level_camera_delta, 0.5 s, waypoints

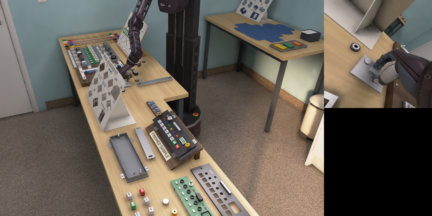R -254 918 1722, 0 100 0, -94 0 -33, 26, tips 12 20 105, 20 58 106, 6 59 106, -8 34 55, -18 33 50. Base. Camera 1707, 0 55 83, 100 0 0

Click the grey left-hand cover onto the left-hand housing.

R500506500499500499501t500500500i500500500m500500500r500500499l500500500 B500500500
